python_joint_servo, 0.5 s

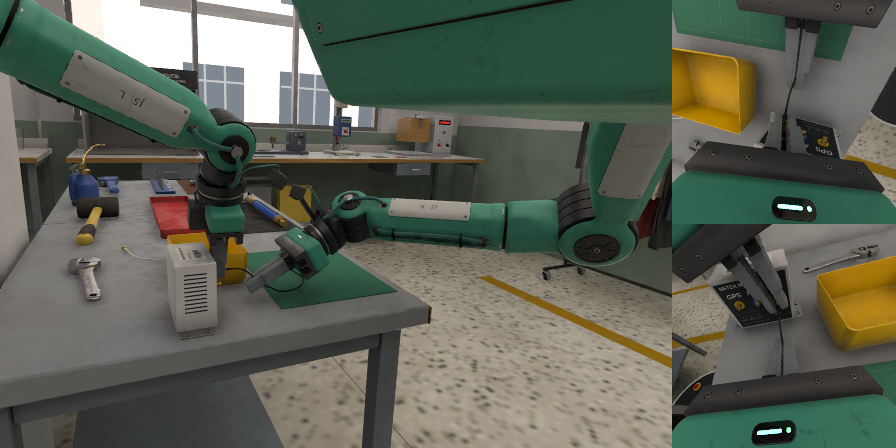R joints 18 28 -40 89 -95 50 -66, 545 -49 27, 17 85 -49, 98 -20 -1, 1. L joints 79 17 -113 96 -122 63 -9, 555 7 62, 26 -4 -96, -95 19 -27, 7. Torso joints 746. Base. Camera -74 249 296, 78 -58 -23, -59 -81 5
right.servo_j([0.318, 0.481, -0.690, 1.559, -1.651, 0.879, -1.144])
right.gripper.move(0.001)
left.servo_j([1.373, 0.297, -1.969, 1.683, -2.128, 1.097, -0.156])
left.gripper.move(0.007)
torso.move(0.746)
base.move(0.000, 0.000, 0.000)

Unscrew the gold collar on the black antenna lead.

right.servo_j([0.317, 0.481, -0.691, 1.562, -1.652, 0.878, -1.142])
right.gripper.move(0.000)
left.servo_j([1.344, 0.321, -2.013, 1.790, -2.478, 1.117, 0.074])
left.gripper.move(0.018)
